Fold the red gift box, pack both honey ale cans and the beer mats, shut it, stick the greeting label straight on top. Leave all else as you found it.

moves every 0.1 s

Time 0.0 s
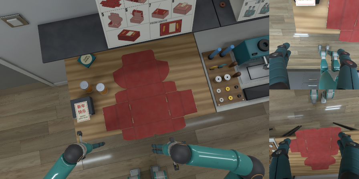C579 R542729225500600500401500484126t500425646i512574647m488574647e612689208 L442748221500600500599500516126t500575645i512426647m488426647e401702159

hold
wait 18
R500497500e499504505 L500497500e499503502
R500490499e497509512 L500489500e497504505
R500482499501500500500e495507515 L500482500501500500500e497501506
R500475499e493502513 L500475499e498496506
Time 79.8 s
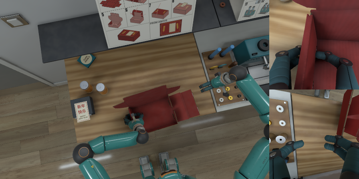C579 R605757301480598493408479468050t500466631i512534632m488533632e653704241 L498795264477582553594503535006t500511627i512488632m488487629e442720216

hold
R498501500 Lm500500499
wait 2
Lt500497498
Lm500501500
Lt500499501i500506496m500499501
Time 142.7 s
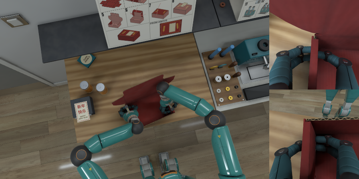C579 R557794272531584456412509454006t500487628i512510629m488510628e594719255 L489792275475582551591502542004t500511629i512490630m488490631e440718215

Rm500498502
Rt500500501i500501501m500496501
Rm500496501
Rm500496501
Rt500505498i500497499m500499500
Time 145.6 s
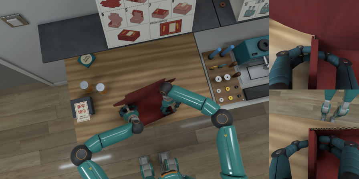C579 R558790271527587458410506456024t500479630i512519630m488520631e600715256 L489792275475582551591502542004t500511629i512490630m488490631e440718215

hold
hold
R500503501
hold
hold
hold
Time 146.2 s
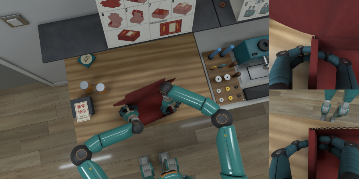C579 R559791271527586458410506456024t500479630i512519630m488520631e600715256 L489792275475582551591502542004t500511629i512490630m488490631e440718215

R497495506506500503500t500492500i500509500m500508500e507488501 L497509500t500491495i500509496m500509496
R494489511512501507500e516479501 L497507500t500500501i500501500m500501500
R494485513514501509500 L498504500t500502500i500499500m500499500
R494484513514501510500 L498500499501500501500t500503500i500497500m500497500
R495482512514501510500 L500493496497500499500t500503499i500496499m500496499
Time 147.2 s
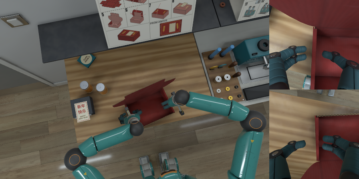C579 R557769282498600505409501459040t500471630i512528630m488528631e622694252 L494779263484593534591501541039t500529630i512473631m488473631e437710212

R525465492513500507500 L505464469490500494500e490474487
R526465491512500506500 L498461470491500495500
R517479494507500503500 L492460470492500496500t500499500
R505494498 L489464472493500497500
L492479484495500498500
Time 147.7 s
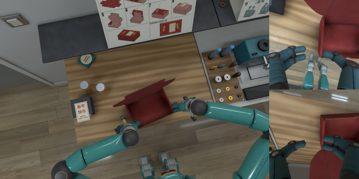C579 R565757279491598519409500459040t500471630i512528630m488528631e639687244 L491758247491597521592500540040t500529630i512472631m488472631e430697202

L497493495
hold
hold
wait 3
R500500500 L500500500
hold
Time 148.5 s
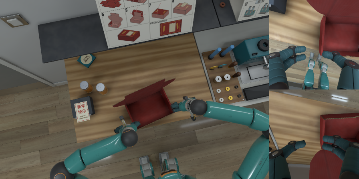C579 R565757279492598519409500459040t500471630i512528630m488528631e639687244 L491758246492598519592500540039t500529630i512472631m488472631e429696201

hold
hold
R496507506499501493500t500508500i500492500m500495500
R491513513498501485500i500490500
R487515516498501481500i500494500m500495500
R488515515499502482500i500495500m500495500
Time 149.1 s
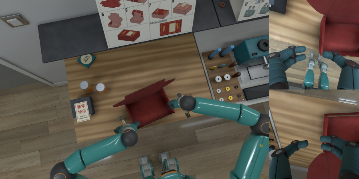C579 R562762284510598516410516460027t500478630i512521630m488523631e625688250 L491758246491598519592500540039t500529630i512472631m488472631e429696201

R489516514499502483500m500495500e451506510 L500500500
R491517512499501485500e455508507
R494520507499500491500t500502500m500497500
R498523503500500496500t500501498i500497499m500498499
R500517501t500502500i500499500m500499500
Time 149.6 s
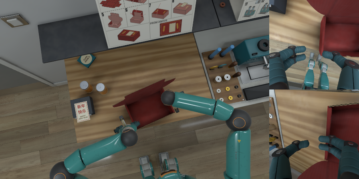C579 R559772289531594514414534461022t500480629i512518630m488518631e606693254 L491758246492598519592500540039t500529630i512472631m488472631e429696201

R500511500t500502499i500498499m500497499
R500507500t500501501i500501501m500500501
R500507500
R500509500m500502501
R501511500i500503502
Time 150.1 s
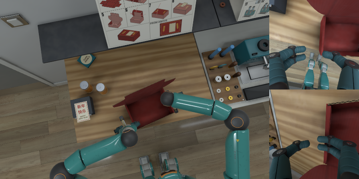C579 R558775289530594515414533461017t500481630i512515629m488515629e606695254 L491757246492598519592500540039t500529630i512472631m488472631e429696201

Rm500504502
Ri500506504m500505503
Rm500506504
Ri500507505
R502510501i500508505m500507505
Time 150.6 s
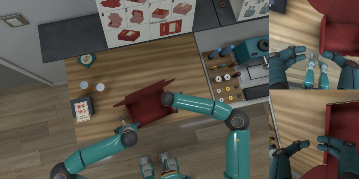C579 R558775289529595514414532461017t500481630i512515629m488515629e606695254 L491758246492598519592500540039t500529630i512472631m488472631e429696201

R502511501i500508505m500508505
R503513501i500509505
R503514501i500509505m500508504
R503515501i500509505m500509504
Ri500510505
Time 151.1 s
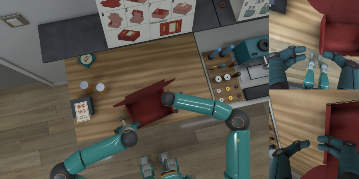C579 R558775289528595514413532461017t500481630i512515629m488516630e607696254 L491758246492598519592500540039t500529630i512472631m488472631e429696201

Rm500509505
Ri500511506m500510505
hold
R502513501i500511506m500510505
R502505501
R502495500i500511506m500510505
R502488497501500500500i500510505e504488497
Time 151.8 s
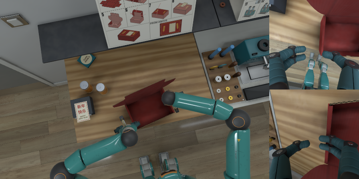C579 R559774289529595514414532461024t500481630i512522633m488522633e607695254 L491758246492598519592500540039t500529630i512472631m488472631e429696201

R503481494501500504500i500506502
R506478492501499509500i500496498m500495498
R509481489501499513500i500492496m500493497
R510483489502499515500i500492496m500493496
R510483488502499515500i500495497
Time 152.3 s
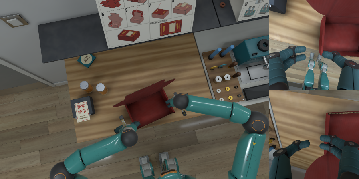C579 R562764284511598517410517461022t500481630i512521632m488520632e623688250 L491757246492598519592500540039t500529630i512472631m488472631e429696201

R510482487501499515500
R509483488501499514500
R506490493501499509500m500499500
hold
hold
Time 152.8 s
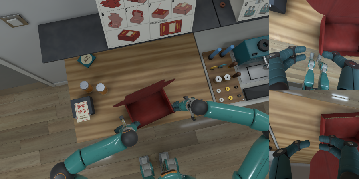C579 R565757280492598520409500459020t500481630i512519631m488518631e639687244 L491757246492598519592500540039t500529630i512472631m488472631e429696201

hold
hold
hold
hold
R501502500
hold
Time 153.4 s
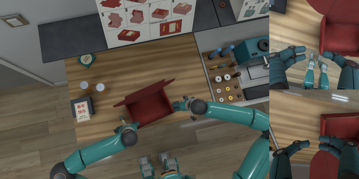C579 R565757280492598519409501459020t500481630i512519631m488518631e639687244 L491758246492598519592500540039t500529630i512472631m488472631e429696201

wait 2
Lt500502502i500498502m500498502
Lt500510509i500488510m500489510
Lt500523515i500471516m500472516
Lt500537514i500465514m500465514
Lt500536507i500469507m500469507
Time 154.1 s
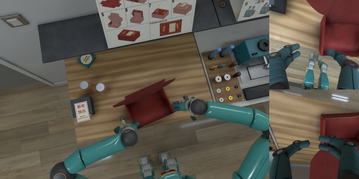C579 R565757280492598519409500459020t500481630i512519631m488518631e639687244 L491758246492598519592500540085t500550644i512447646m488448646e429696201

Li500483501
Lt500512499i500489499m500489499
hold
hold
Rt500498502i500502502m500502502
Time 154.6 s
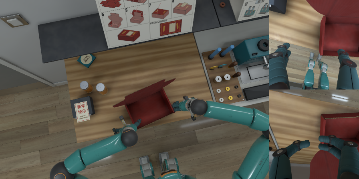C579 R565757280492598519409500459020t500481630i512519631m488518631e639687244 L491758246492598519592500540126t500575646i512426647m488426646e429696201

Rt500487511i500513511m500514511
Rt500468517i500533517m500534517
Rt500454515i500543515m500544515
Rt500460507i500539507m500539507
Rt500472499i500524500m500523500
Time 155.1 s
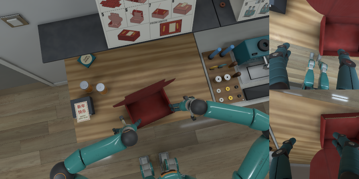C579 R565757280492598519409500459112t500435648i512564649m488564649e639687244 L491758246492598519592500540126t500576646i512426647m488426646e429696201

Rt500486497i500514497m500514497
Rm500508498
Ri500505499m500505499
hold
R511496500498500502500t500511500i500491500m500490500 L493500500503503500500t500491500i500509500m500509500
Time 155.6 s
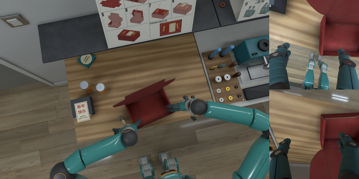C579 R566757280491598519409500459126t500425645i512574647m488574647e639687244 L491758247492598520592500540126t500575646i512426647m488426646e429696201

R531488501496499505500t500513500i500488500m500488500e532497481 L481501499509508500500t500488500i500512500m500513500
R546483500495498507500t500512500i500489500m500489500 L473501497513511500500i500511500m500512500
R550481500494498508500t500508499i500490499m500490499 L471501496514512500500t500491499i500510499m500511500
R539487500495499505500t500506500i500489500m500489500 L470502500514512499500t500493500i500511500m500512500
R518493501498499502500t500506500i500489500m500489500 L468502505514512499500t500494500i500511500m500512500
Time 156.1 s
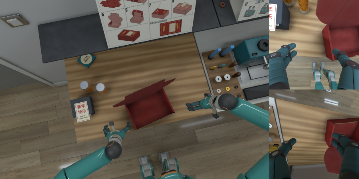C579 R587749280480597511411486457096t500442646i512555647m488555647e659687231 L476758247499590544598492519097t500559646i512444647m488446647e417696180

Rt500506500i500488500m500488500 L464502511513512500500t500494500i500511500m500511500
Rt500507500i500489500m500489500 L460502518513512500500t500493500i500505500m500505500
Rt500507500i500496500m500495500 L459502523514512500500t500493499i500505500m500504500
Rt500508500i500496500m500496500 L458502524514512500500t500492500
Rt500505500i500500499m500499500 L458502525514512499500t500496500i500508500m500508500
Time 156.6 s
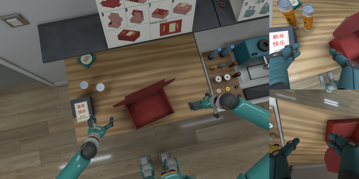C579 R587749280480597510411486457078t500450646i512545647m488545647e659687231 L457759257511578562599489496080t500551646i512453647m488453647e413696159

Rt500504500i500492499m500492499 L458502525514512499500t500501500i500501500m500501500
Rt500499500i500499500m500499500 L462502523513511500500t500499500i500502500m500502500
Rt500503500 L469501518511509501500t500498500i500498500m500497500
L475501515509507501500
Ri500501500 L477501515508506500500
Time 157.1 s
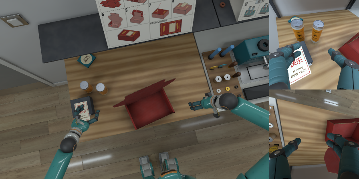C579 R587749280480598510411487457071t500455646i512543647m488542647e659687231 L438760270525562574596492474075t500548646i512455647m488455647e412697156

L477501515508506500500i500499500
L476502514508507501500
L476502514508507501500e496524506
L475501517508508500500
L469502521510510500500
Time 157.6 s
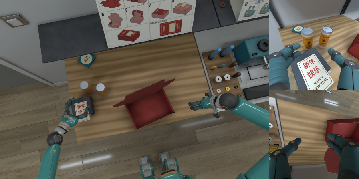C579 R587749280480598510411487457070t500456646i512543647m488543647e659688231 L424760279536550579592496460076t500547646i512455647m488455647e411708160

L467501522512510500500e501544518
L479503512e501532512
L493502503502501500500e501511502
hold
hold
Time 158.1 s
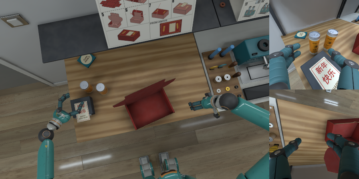C579 R587749280480597510411487457070t500456646i512543647m488543647e659688231 L417760283542542580589500454076t500547646i512455647m488454647e411720165

hold
L500500501
hold
R499499500
hold
hold
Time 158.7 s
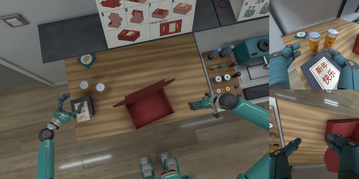C579 R587749280480598510411487457070t500456646i512543647m488543647e659688231 L417760283542543580589499454076t500547646i512455647m488454647e411720165

L507512512t500499500i500501500m500502500e503515510
L513524524t500497500i500502500
L515528528t500490500i500507500m500508500
L513524526t500498500i500502500m500502500
L513519523t500491499i500508500m500508500
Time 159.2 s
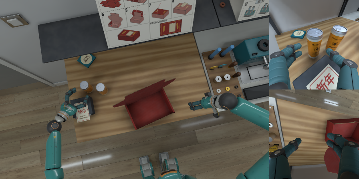C579 R587749280480598510411487457070t500456646i512543647m488543647e659688231 L423771295542542580589499454065t500541646i512459647m488459647e415731176

L512514521t500503500i500498500m500498500
L510512520i500498500
L509511517
L505506511
hold
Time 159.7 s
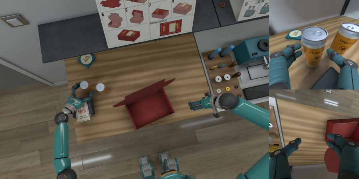C579 R587749280480598510411487457070t500456646i512543647m488543647e659688231 L428777304542543580589499454069t500544646i512458647m488458647e420736185

hold
L500500499
Lt500496500i500504500m500504500
Li500505500m500505500
Lt500495500
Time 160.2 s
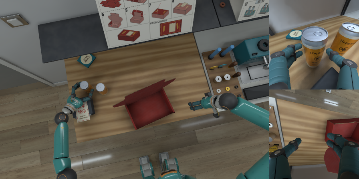C579 R587749280480598510411487457070t500456646i512543647m488543647e659688231 L428777304542543580589500454063t500541646i512460647m488461647e420736185

Lt500495500i500505500m500505500
Lt500495500i500505500m500505500
Lt500495500i500505500m500505500
Lt500495500i500505500m500505500
Lt500494500i500505500m500505500
Lt500494500i500505500m500505500
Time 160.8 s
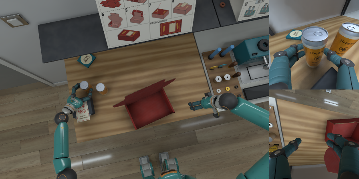C579 R587749280480598510411487457070t500456646i512543647m488543647e659688231 L428777304542543580589500454049t500533646i512467647m488468647e420736185

Lt500497499i500502499m500502499
Lt500491498i500507499m500506499
Lt500485496i500511498m500511498
Lt500484495i500513497m500512497
Lt500483495i500514497m500513497
hold
Lt500484496
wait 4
L500499500
hold
hold
L500483500501500500500
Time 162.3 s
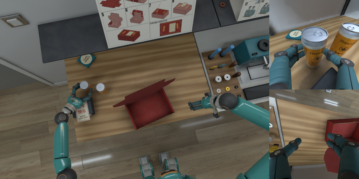C579 R587749280480598510411487457070t500456646i512543647m488543647e659688231 L428777304542543580589499454047t500532645i512468647m488468646e420736185

L500466499
L500455498
L502456494499499500500
L506466481496497500500
L511479466494495500500
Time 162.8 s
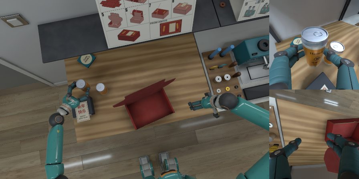C579 R587749280480598510411487457070t500456646i512543647m488543647e659688231 L429757300540544580590499456047t500532645i512468647m488468646e415722179

L515491455492494500500e488456460
L516496450491493500500
L517498448491493499500
L519497450491493499500
L522498457490493500500
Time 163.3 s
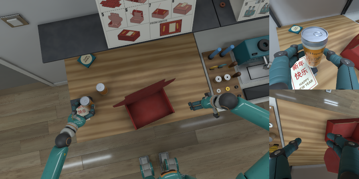C579 R587749280480598510411486457070t500456646i512543647m488543647e659688231 L437755273529557577595493469047t500532645i512468647m488468646e412700157

L525498464490494500500
L531499473489493499500
L537499482488491499500
L542498488488490500500
L545498489487489500500
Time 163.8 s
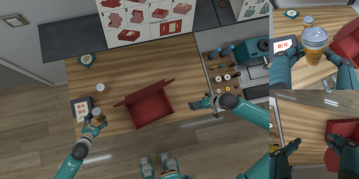C579 R587749280480598510411487457070t500456646i512543647m488543647e659688231 L455755259517573567598489486047t500532645i512468647m488468646e412696154

L548498488486489500500e502508539
L550498488486489499500e505508547
L549498488486488500500e510508556
L549499488485488500500e517508561
L549498492486489500500e524506563
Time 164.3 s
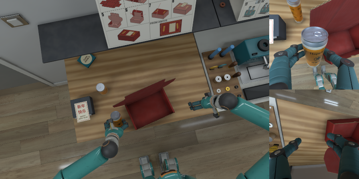C579 R587749280481598510411487457070t500456646i512543647m488543647e659688231 L481754252504588548599489511047t500532645i512468647m488468646e417700181

L548498501487490500500e532502563
L547499511488491500500
L546499522490492500500
L546499529491493500500
L544499531492493500500
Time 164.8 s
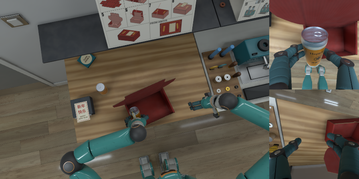C579 R587749280481598510411487457070t500456646i512543647m488543647e659688231 L506754259497596528596494529047t500532645i512468647m488468646e439702213

L543499531492493500500
L544500530492493500500
L539505527493494500500
L529515521494496499500
R500500500 L518526515496498499500
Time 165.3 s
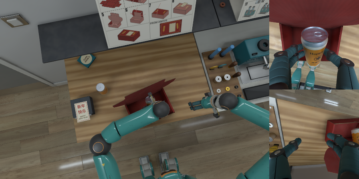C579 R587749280480598510411487457070t500456646i512543647m488543647e659688231 L528757273495599512592500540047t500532645i512468647m488468646e466705229

L509536509497499499500
L504540506498500498500
L503537503
L502530501500500499500
L501524500
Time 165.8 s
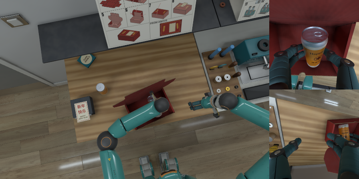C579 R587749280480598510411487457070t500456646i512543647m488543647e659688231 L531777276497600508591500541047t500532645i512468647m488468646e470716230

L499519501500500500500
L499517500
L500517499
L500517499
L500512500
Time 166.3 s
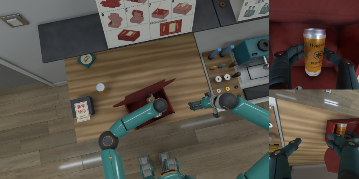C579 R587749280480598510411487457070t500456646i512543647m488543647e659688231 L531786277497600508591500541047t500532645i512468647m488468646e470721230

L500507499
hold
hold
Lt500487497i500512497m500511498
Lt500494499i500505499m500505499
Lt500501500i500499500m500499500
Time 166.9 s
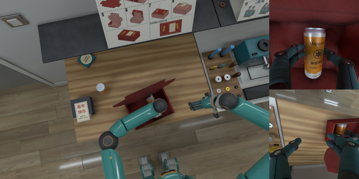C579 R587749280480598510411487457070t500456646i512543647m488543647e659688231 L531787277497600508591500541047t500532645i512468647m488468646e470722230

Lt500502500i500498500m500498500
Lt500503500i500497500m500497500
Lt500503500i500497500
Lm500498500
Li500499500
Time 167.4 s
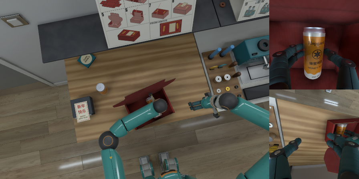C579 R587749280480598510411487457070t500456646i512543647m488543647e659688231 L531788276497600508591500541055t500536645i512464647m488464646e470722230

L500499501
L500488500t500501500m500500501
L500473499
L500463496502500501500
L501462492505500502500
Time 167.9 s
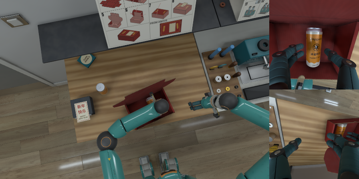C579 R587749280480598510411487457070t500456646i512543647m488543647e659688231 L531776275496599511591500541056t500537645i512464647m488464647e469717230

L500461488507500504500e494472498
L500461485508500504500
L500474489506500503500
L500491496
hold
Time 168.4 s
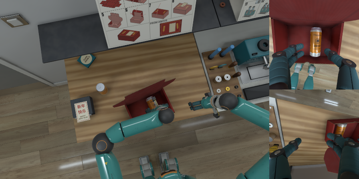C579 R587749280480598510411487457070t500456646i512543647m488543647e659688231 L531763270491597521591500541056t500537645i512464647m488464647e467706229

hold
hold
hold
L480500490505505499500t500507500i500494500m500493500
L459500480510510498500t500510500i500490500m500490500
L450500476511512498500
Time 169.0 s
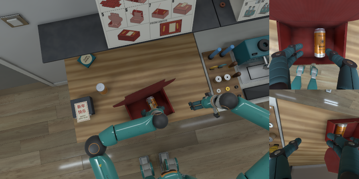C579 R587749280480598510411486457070t500456646i512543647m488543647e659688231 L523763267494596528594496534065t500542645i512460647m488460647e455706224

L450500477511512498500
L453500480511512499500
L454500484511513499500t500501500
L455500491511513498500
L457501498511512498500e463494444
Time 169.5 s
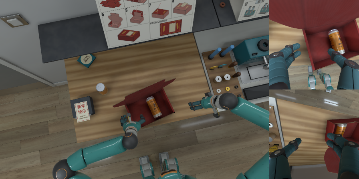C579 R587749280480597510411486457070t500456646i512543647m488543647e659688231 L497763258507587549599488509075t500547645i512454647m488454647e425706198

L458501502512513498500
L459500504512513498500
L459500504512513499500
L459500504512513499500
L459501504512513498500
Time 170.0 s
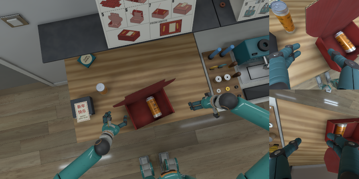C579 R587749280480598510411486457070t500456646i512543647m488543647e659687231 L475763261523574563597486481075t500547645i512454647m488454647e413702169

L461501504511513498500
L468500504510510498500
L477499504508507499500
L481500504506506500500
L481500504506506500500
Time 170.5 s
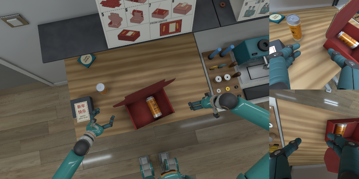C579 R587749280480598510411487457070t500456646i512543647m488543647e659687231 L459762263537562569592487462075t500547645i512454647m488454647e412699157

L481501506506506499500
L481501510506507500500
L482501512506507500500
L483500512506507499500
L480500519508509499500e496528509
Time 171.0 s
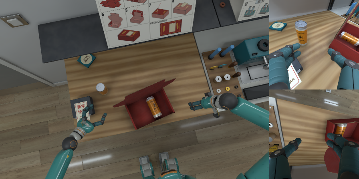C579 R587749280480598510411487457070t500456646i512543647m488543647e659687231 L449763268546553571586491450075t500547645i512454647m488454647e411704157

Re500499499 L475500528511512499500e498545517
L471501533512513498500e501556524
L469499533512512498500e508557531
L480504521508508499500e509540525
L492500508e504514511
